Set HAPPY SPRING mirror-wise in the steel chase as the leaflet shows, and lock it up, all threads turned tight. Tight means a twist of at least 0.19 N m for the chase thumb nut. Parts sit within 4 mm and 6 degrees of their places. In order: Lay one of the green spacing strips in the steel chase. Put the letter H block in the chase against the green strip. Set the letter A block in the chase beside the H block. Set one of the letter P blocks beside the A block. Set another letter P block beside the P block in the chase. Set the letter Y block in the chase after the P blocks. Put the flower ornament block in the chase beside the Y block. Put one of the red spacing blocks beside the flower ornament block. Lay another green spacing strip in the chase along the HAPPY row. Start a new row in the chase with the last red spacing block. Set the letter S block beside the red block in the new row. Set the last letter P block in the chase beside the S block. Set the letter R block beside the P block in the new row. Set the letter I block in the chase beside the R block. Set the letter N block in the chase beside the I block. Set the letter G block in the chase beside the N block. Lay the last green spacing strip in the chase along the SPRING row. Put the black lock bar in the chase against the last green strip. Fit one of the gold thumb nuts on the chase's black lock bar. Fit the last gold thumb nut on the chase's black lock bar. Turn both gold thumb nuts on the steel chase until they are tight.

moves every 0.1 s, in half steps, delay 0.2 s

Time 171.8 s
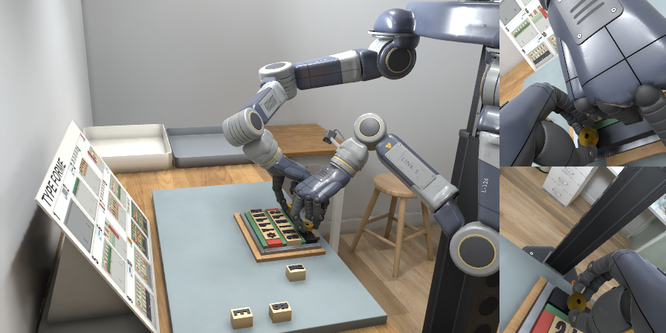C521 R528610494507600503595493529017t515530624i524564625m506561626r490543556l478542551e521548552 L534611470493600498591507542017t514472624i524440626m507440625r490457556l478458551e610603435

Lt504481494i498514495m499504499e460472447
L503498500e463470453
Le476480470
hold
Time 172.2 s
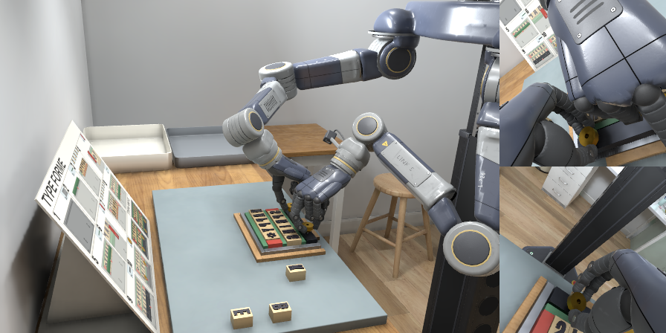C521 R528611494507600503595493529017t515530624i524564625m506561626r490543556l478542551e521548552 L534611469493600498591507542017t514472624i524440626m507440625r490457556l478458551e602598424

hold
R501502501 L503502500
R501504501 L503504500
R501504501500506500500 L501504501
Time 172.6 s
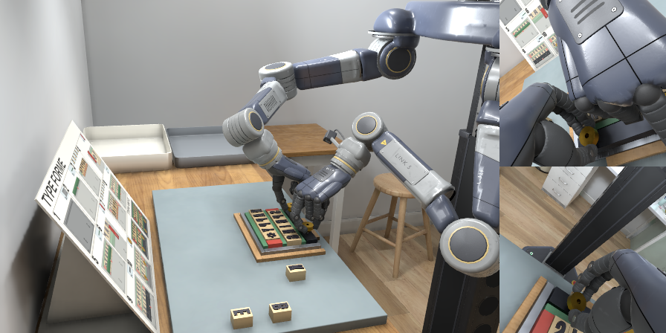C521 R528611494507600503595493529017t515530624i524564625m506561626r490543556l478542551e521548552 L534611469493600498591507542017t514471624i525440626m506440626r490457556l478458551e599595421

R501502501500518500500t501513497i499493498m500493497
R501502501500540500500i499492498e504510540 L501502499
R501502501499566501500t502514496m500492497 L501502499500502500500
R500502503499588501500t503516495i499492498m500492496e515520591 L503502500500508500500
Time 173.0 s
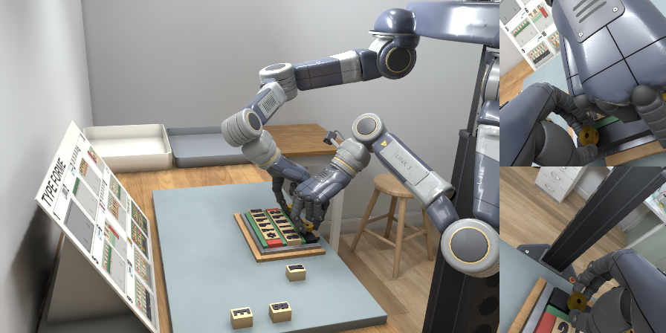C521 R528611494507600502597493523017t514530624i524564625m506561626r490543556l478542551e521549553 L534611469493600498591507542017t515471624i525440626m506440625r490457556l478458551e599595421

R500502503500602500500t504517495m500491496 L501502501500518500500
R500502503500608500500i498491497e540526612 L500502500500542500500e524482454
R500502503500610500500 L500502500500568500500
R500502503500608500500e554514602 L500502500501588499500e537440404
